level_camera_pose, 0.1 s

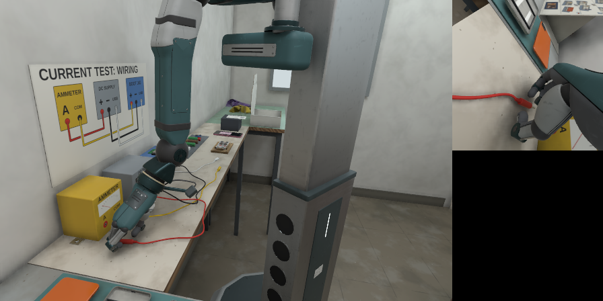R -216 411 506, -30 94 14, -43 0 -90, 19, tips 17 22 107, 17 68 108, 6 44 75. Base. Camera 412, 1 33 94, 100 -4 0
R446603377470594514457500410019t500500500i500500500m500500500 B500500500

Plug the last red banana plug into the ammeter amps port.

R446603377470594514457500410014t500504500i501497499m500500499
